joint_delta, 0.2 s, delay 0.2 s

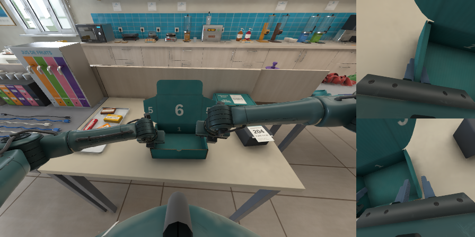R joints 95 37 -105 120 -123 79 -83, 466 -127 107, 48 -7 -87, -14 -99 0, 31. L joints 67 35 -87 105 42 -76 74, 508 112 20, 47 -1 -88, -2 -100 0, 9. Torso joints 363. Base. Head 0 40. Camera 113 -1 501, 77 0 -64, 0 -100 0

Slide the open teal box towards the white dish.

R499498500497501499499500 L494499497499483504510491 B535536500 E500501
